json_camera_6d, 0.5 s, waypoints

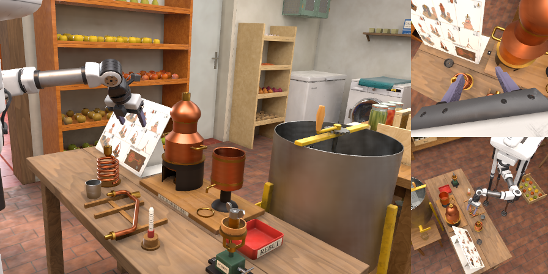R -250 -52 1218, 13 61 78, 96 12 -26, 70. Base. Camera 567, 6 -96 -28
{"arm": {"position": [-0.250, -0.052, 1.218], "rotation": [0.254, -0.781, 0.571, 0.958, 0.124, -0.257], "gripper": 0.070}, "base": [0.000, 0.000, 0.000]}

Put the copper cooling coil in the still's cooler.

{"arm": {"position": [-0.359, 0.019, 1.271], "rotation": [0.155, -0.776, 0.611, 0.987, 0.094, -0.131], "gripper": 0.070}, "base": [0.000, 0.000, 0.000]}
